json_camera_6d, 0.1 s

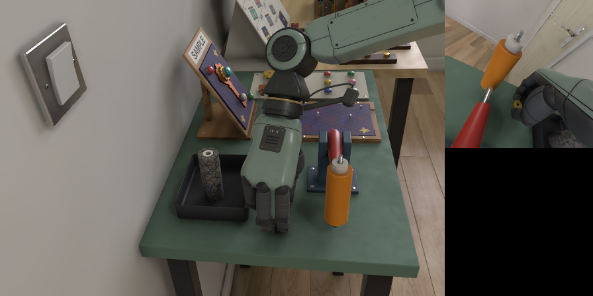R 99 111 700, 10 81 58, -42 57 -71, 17, tips 20 38 148, 31 75 149, 8 75 149, -13 48 76. Base. Camera 530, -10 -81 -58
{"arm": {"position": [0.099, 0.111, 0.700], "rotation": [0.903, 0.173, -0.393, -0.418, 0.565, -0.712], "gripper": 0.017, "thumb": [0.020, 0.038, 0.148], "index": [0.031, 0.075, 0.149], "middle": [0.008, 0.075, 0.149], "ring": [-0.013, 0.048, 0.076]}, "base": [0.000, 0.000, 0.000]}

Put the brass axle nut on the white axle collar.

{"arm": {"position": [0.096, 0.094, 0.689], "rotation": [0.917, 0.153, -0.367, -0.386, 0.571, -0.725], "gripper": 0.002, "thumb": [0.020, 0.047, 0.145], "index": [0.030, 0.070, 0.148], "middle": [0.008, 0.071, 0.147], "ring": [-0.013, 0.049, 0.073]}, "base": [0.000, 0.000, 0.000]}
